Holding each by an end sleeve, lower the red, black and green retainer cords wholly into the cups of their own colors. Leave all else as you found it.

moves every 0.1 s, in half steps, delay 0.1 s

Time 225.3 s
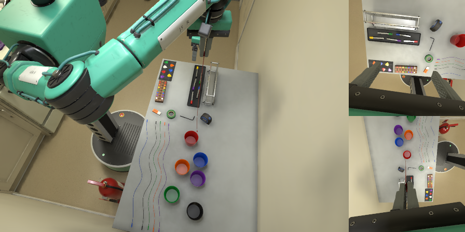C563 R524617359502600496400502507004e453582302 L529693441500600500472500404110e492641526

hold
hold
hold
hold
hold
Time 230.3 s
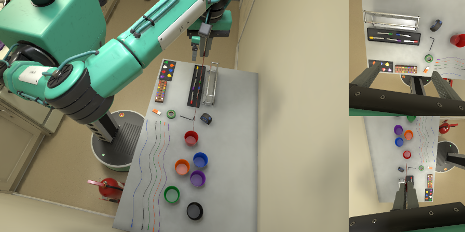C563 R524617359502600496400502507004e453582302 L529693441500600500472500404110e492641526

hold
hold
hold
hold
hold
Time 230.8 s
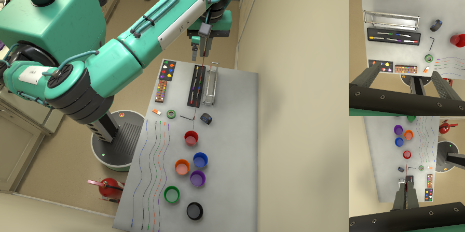C563 R524617359502600496400502507004e453582302 L529693441500600500472500404110e492641526

hold
hold
hold
hold
hold
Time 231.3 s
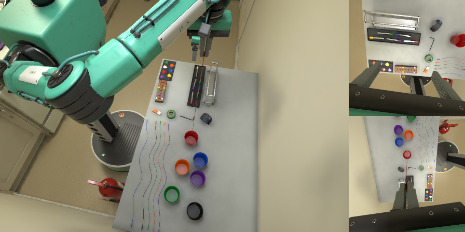C563 R524617359502600496400502507004e453582302 L529693441500600500472500404110e492641526

hold
hold
hold
hold
hold
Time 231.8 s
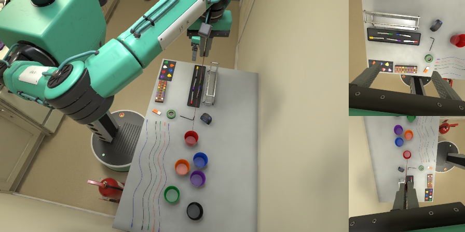C563 R524617359502600496400502507004e453582302 L529693441500600500472500404110e492641526

hold
hold
hold
hold
hold
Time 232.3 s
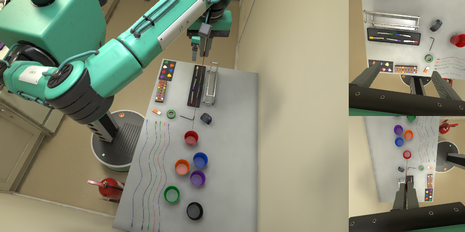C563 R524617359502600496400502507004e453582302 L529693441500600500472500404110e492641526

hold
hold
hold
hold
hold
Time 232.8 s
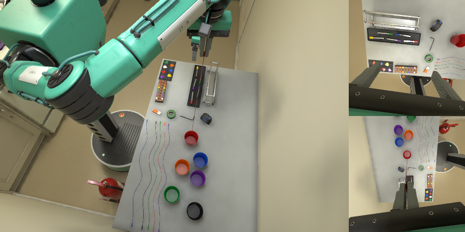C563 R524617359502600496400502507004e453582302 L529693441500600500472500404110e492641526

hold
hold
hold
hold
hold
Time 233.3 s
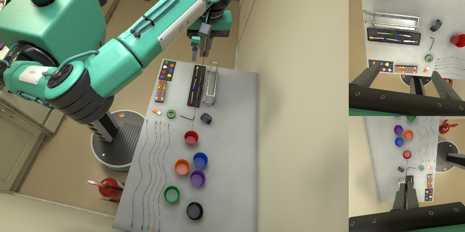C563 R524617359502600496400502507004e453582302 L529693441500600500472500404110e492641526

hold
hold
hold
hold
hold
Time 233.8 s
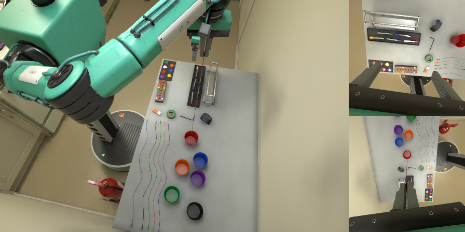C563 R524617359502600496400502507004e453582302 L529693441500600500472500404110e492641526

hold
hold
hold
hold
hold
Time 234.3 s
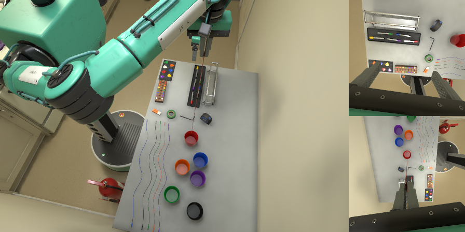C563 R524617359502600496400502507004e453582302 L529693441500600500472500404110e492641526

hold
hold
hold
hold
hold
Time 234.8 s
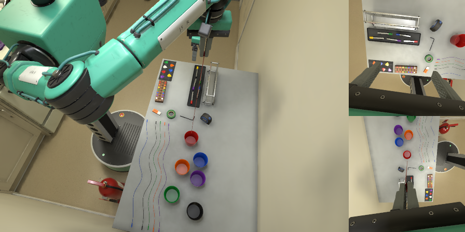C563 R524617359502600496400502507004e453582302 L529693441500600500472500404110e492641526

hold
hold
hold
hold
hold
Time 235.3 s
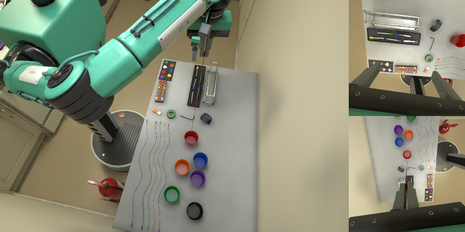C563 R524617359502600496400502507004e453582302 L529693441500600500472500404110e492641526

hold
hold
hold
hold
hold
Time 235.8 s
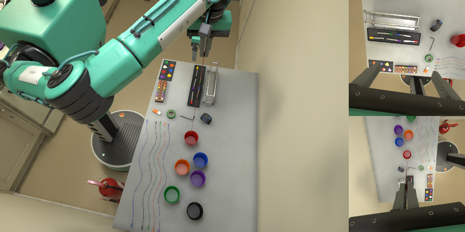C563 R524617359502600496400502507004e453582302 L529693441500600500472500404110e492641526

hold
hold
hold
hold
hold
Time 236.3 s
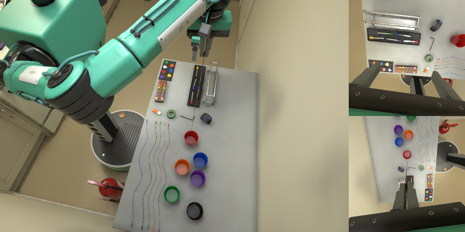C563 R524617359502600496400502507004e453582302 L529693441500600500472500404110e492641526

hold
R499518496
R501542496e507518493
R505570493e510530488
R507590491e514544484
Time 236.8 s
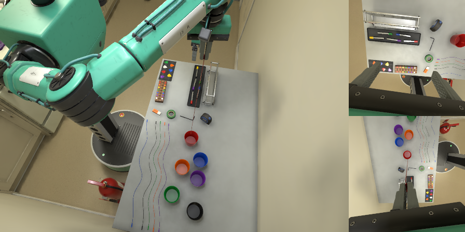C563 R525621359502600495400502507004e453583301 L529693441500600500472500404110e492641526

R508600489502502502500e516552483
R507602491e516552487
R503606493e514554488
R501606496e515554492
R500606498e515554494
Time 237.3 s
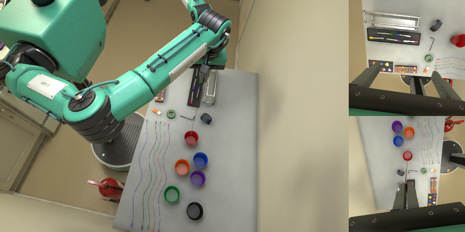C563 R527646357501600496400501507004e456596297 L529693440500600500472500404110e492641526

R498606498502500502500e516554497
R498606498
R498606498
R498606498
R498606498e513554508
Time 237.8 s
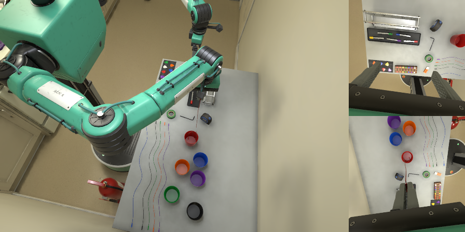C563 R527677357500600497400500507004e460611295 L529693441500600500472500404110e492641526

R498604498e512550510
R498606498502502500500e509560509
R500606498e510562511
R498606498e508564515
R498604498502500498500e506566515
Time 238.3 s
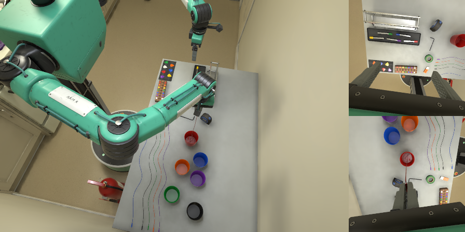C563 R527710357499600498400499508004e462627297 L529693441500600500472500404110e492641526

R498604498e507564521
R498606498e506564525
R498606498e502568526
R498608498e501570530
R498608498502500498500e499568533
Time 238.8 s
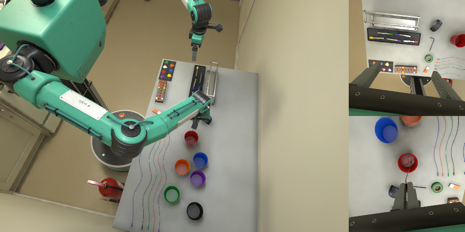C563 R527740357500600499400500507004e464644302 L529693441500600500472500404110e492641526

R497606496e498570537
R496602490e494570537
R498596488e492568542
R498590488e491564544
R496580490
